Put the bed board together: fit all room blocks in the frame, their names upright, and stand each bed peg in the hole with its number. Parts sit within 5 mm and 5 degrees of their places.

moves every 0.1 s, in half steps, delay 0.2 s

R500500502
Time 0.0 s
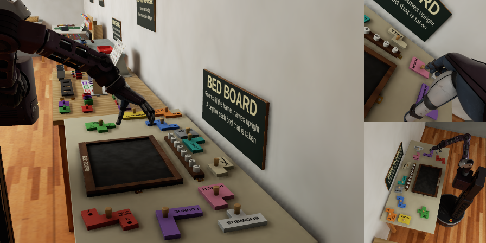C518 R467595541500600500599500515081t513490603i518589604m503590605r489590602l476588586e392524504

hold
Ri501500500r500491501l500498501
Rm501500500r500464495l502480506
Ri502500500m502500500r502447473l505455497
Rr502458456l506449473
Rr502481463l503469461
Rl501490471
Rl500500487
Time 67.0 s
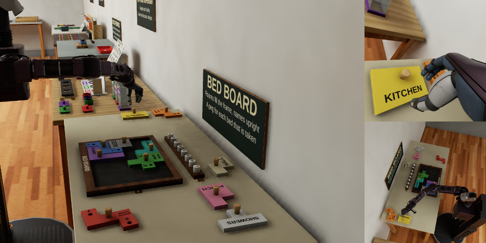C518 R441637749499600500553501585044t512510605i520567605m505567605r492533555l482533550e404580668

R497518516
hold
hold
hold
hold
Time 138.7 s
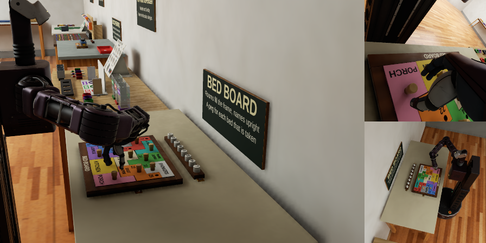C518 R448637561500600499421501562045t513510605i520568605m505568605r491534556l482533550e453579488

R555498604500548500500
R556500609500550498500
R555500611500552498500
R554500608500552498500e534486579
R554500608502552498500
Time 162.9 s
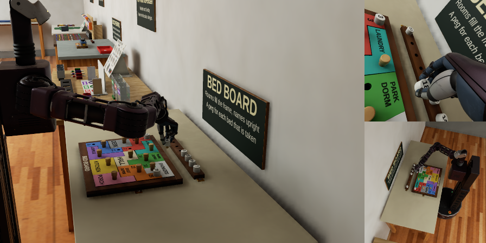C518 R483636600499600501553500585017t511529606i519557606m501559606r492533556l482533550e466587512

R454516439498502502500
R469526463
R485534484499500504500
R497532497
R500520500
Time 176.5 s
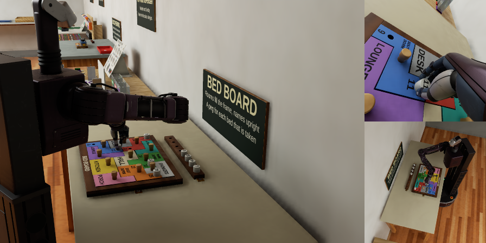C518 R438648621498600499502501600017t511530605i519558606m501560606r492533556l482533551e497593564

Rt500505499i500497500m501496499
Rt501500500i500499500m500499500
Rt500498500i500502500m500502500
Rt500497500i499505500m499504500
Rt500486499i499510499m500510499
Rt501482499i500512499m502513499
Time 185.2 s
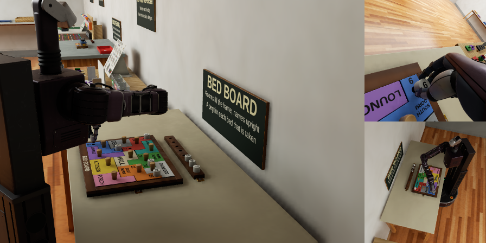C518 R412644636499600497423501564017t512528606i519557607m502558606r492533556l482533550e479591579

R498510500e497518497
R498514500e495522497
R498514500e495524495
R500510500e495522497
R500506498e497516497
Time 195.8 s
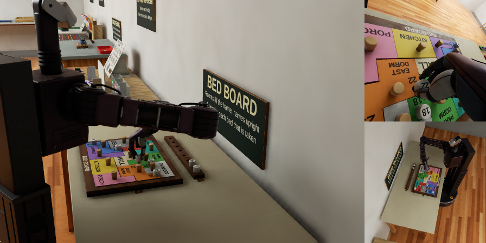C518 R464642581506600495413507548017t513528606i518557606m501558606r492534556l482533550e517588518

R498500502500490498500
R498504502
R498506500498498500500
R498508500
R498508500
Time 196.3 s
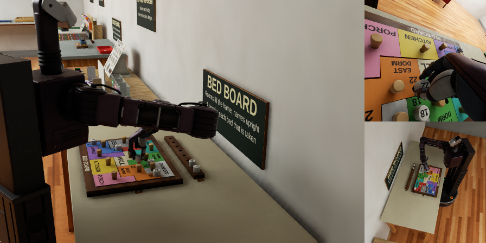C518 R464643581506600496409508542017t513528606i518557606m501558606r492534556l482533550e516589519

R498512502
R498514502
R498512500
R498508500
R498508500500500500500
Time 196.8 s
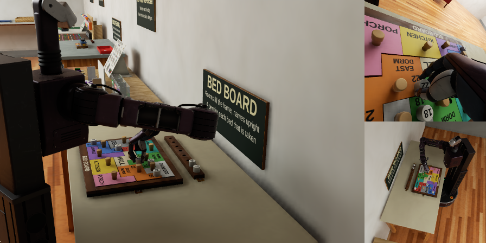C518 R464645581506600495409508541017t513528606i518557606m501558606r492534556l482533550e516590520

hold
hold
hold
R500496500
R500486500
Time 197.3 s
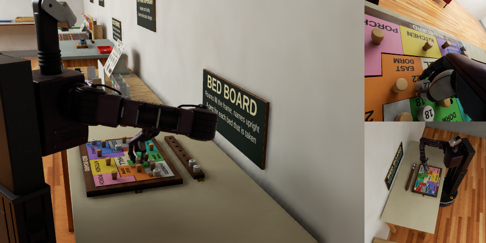C518 R464646581506600496409508541017t512528605i518556606m501558606r492534556l482533550e516590520

R500478500
R498476500
hold
R498494502
Re502490500
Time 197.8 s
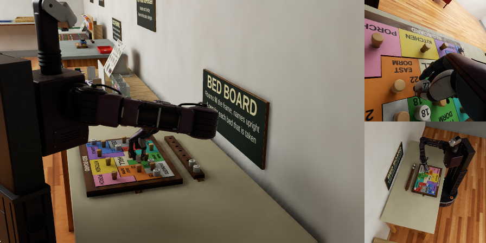C518 R464642581506600495409508541017t512528605i518556606m501558606r492534556l482533550e517588519

hold
hold
R498504498
R498508498
R498508498
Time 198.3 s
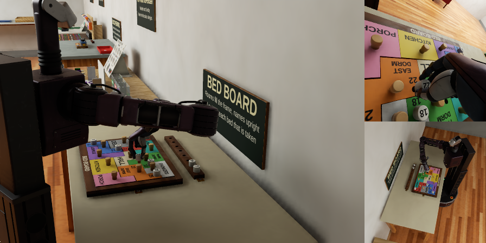C518 R464641581506600496409508541017t512528605i518556606m501558606r492534556l482533550e517587519

R498508500
R498508500
R498508500
R498512502
R498514502
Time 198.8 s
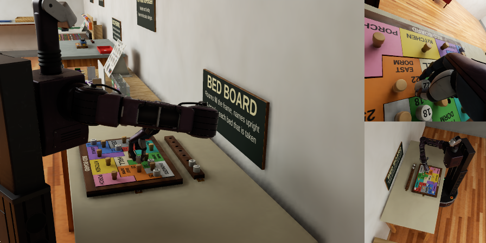C518 R465644581506600495409508541017t512528605i518556606m501558606r492534556l482533550e517588519

R498512500
R498508500
R498508500
hold
hold
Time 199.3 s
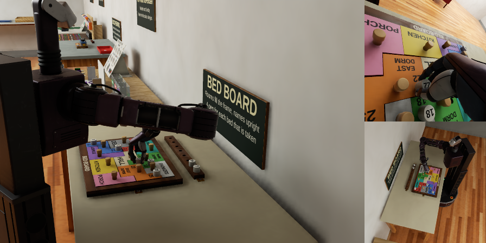C518 R464646581506600496409507542017t512528605i518556606m501558606r492534556l482533550e516590519

R500498500
R500488500
R498480500
R498478500
R498484500
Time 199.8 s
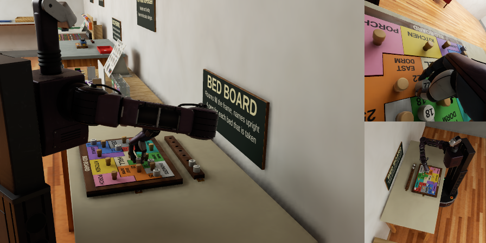C518 R465644581506600495409508541017t512528606i518556606m501558606r492534556l482533550e517589519

hold
hold
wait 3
R498502502
hold
hold
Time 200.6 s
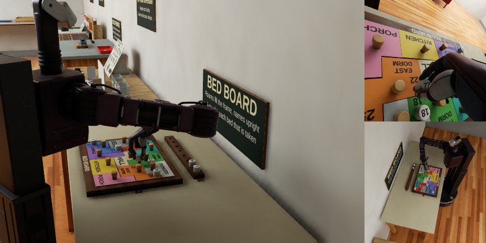C518 R465642581506600495409508541017t512528606i518556606m501558606r492534556l482533550e517588519

hold
R498502502
R498504502
R498506502
R498508502
R498508502
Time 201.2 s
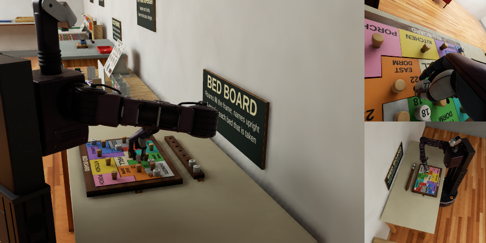C518 R465643581506600495409508541017t512528606i518556606m501558606r492534556l482533550e517588519

R498508502
R498510500
R498514500
R498512500
R498508502
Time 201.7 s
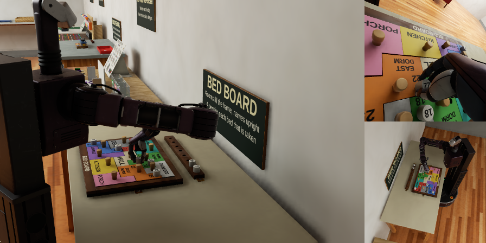C518 R465646581506600495409508541017t512528605i518556606m501558606r492534556l482533550e516590519

R498508500
R498508500498500500500
R500504500m501492498
hold
R500502500i500498499
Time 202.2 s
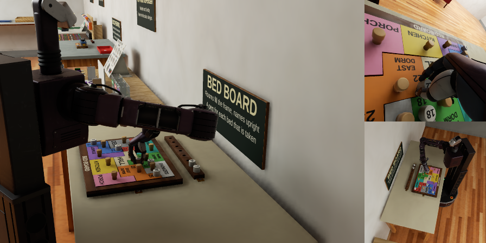C518 R464646581506600495409508541015t512529605i518554606m501559606r492534556l482533550e516590520

R500494500
R498484500t499512496
R498478500i499498500
R498478502
R498486502
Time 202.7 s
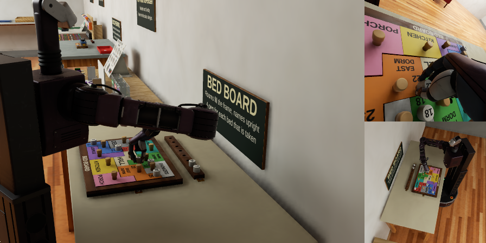C518 R465643581506600495409508542015t512530605i518555606m501560607r492534556l482533550e516589519

hold
hold
R496498501493500494500
R496498501486502489500
R495500503484502488500
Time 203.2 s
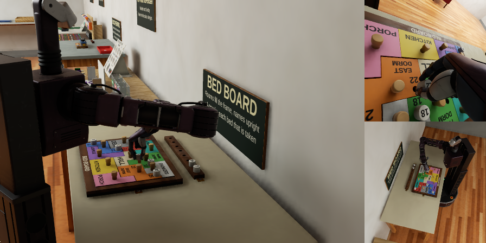C518 R464642581509599492410511541015t512530605i518555606m501560607r492534556l482533550e517588521

R495500503482500488500
R495498503482500488500
R495498503482502488500
R495500503484502488500e494480538
R495500503484500488500e493472539
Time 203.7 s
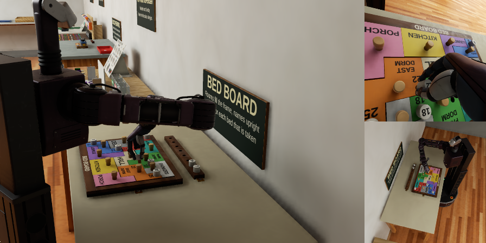C518 R464642581518596477412526539015t512530605i518555606m501560607r492534556l482533550e515585531

R493498503484500488500e490466543
R493498503484500488500e489466543
hold
R498500500497500497500
hold
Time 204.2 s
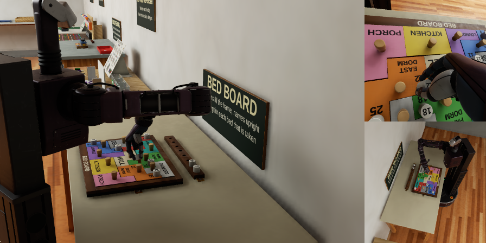C518 R464641581527590466415539535015t512530605i518555606m501560607r492534556l482533550e513578541

hold
R495502503
R495506503
R496508501
R496508501
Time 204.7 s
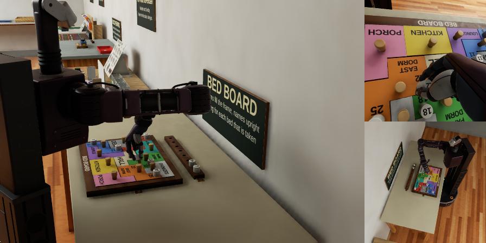C518 R463642582527590465415540535015t512530605i518555606m501560607r492534556l482533550e513578541

R498508502
R498506500
R498506500
R498508500
hold
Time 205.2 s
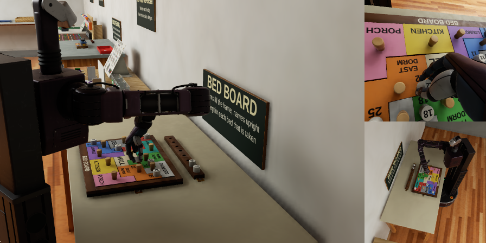C518 R463644582527590465415539535015t512530605i518555606m501560607r492534556l482533550e513580541

R498504500
hold
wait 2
Rt499506498i500499500m501495499
Rt500501500i500499500m500499500
Rt500498500i500502500m500502500
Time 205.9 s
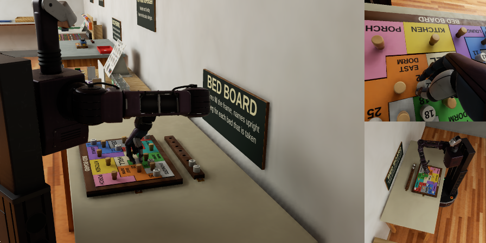C518 R463645581527590465415539535015t512530605i518555606m501560607r492534556l482533550e513580541

Rt500496500i499505500m499504500
R498500502t500486499i500511499m500510499
Rt500481499i501513499m502513498
Rt500486499i502508499m504506498
Ri501503500m504498499
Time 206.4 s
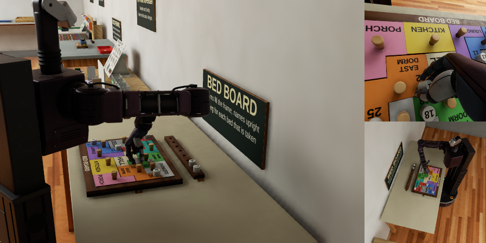C518 R463645582527590465415539535032t512521605i518563606m500568607r492534556l482533550e513580541

Rt500499500i501499500
Rm501496500
R498496500502500502500
R498490498509500506500
R500480498519500515500
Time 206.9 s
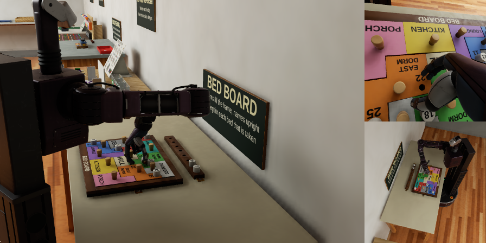C518 R463645582527590465415539535045t512511605i520568605m505568605r492534556l482533550e513580541

R501470496530502523500
R507466495533502528500
R519466498533502526500e516504411
R538474502528506523500e510500416
R562482508519510515500
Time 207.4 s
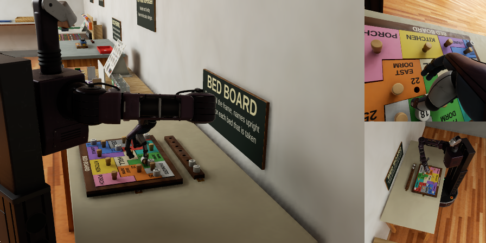C518 R464639581510599486411515542044t512511605i520567605m505568605r492534556l482533550e517581523

R587490513510514508500
R609496516503518503500
R623500519500520500500
R625500519500520500500
R617506518500518498500
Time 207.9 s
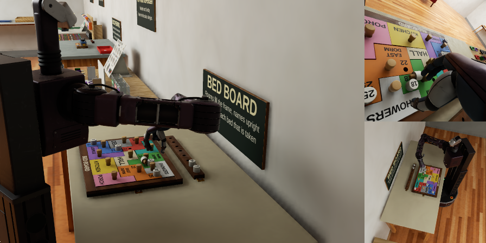C518 R486636585499600499416500554044t512511605i520567605m505568605r492534556l482533550e517582511

R601514514500516498500
R574524510498512498500e500508518
R539530507498508498500e499504512
R513526505
hold
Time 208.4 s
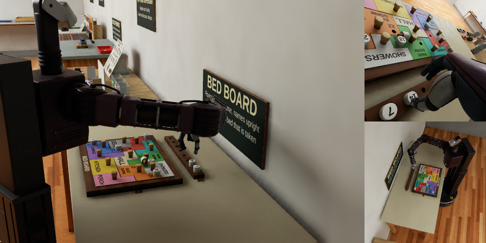C518 R512640588499600499424500565044t512511605i520567605m505568605r492534556l482533550e517584513

hold
R496500499
hold
hold
R498514498t500505500i500495500m500495500
